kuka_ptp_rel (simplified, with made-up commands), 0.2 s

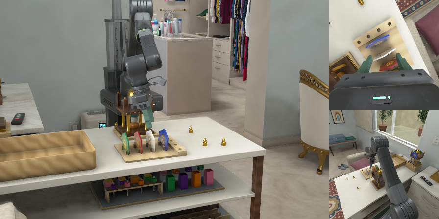R joints 16 59 54 15 65 -81, 698 -189 117, 12 21 -97, 86 -51 0, 70. Torso joints 489. Base. Camera 2105 -822 564, -87 43 -25, 44 90 0

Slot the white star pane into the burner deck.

PTP_REL {A1 -1.61, A2 -1.08, A3 2.41, A4 -4.87, A5 -3.64, A6 19.71}
GRIP(29.8)
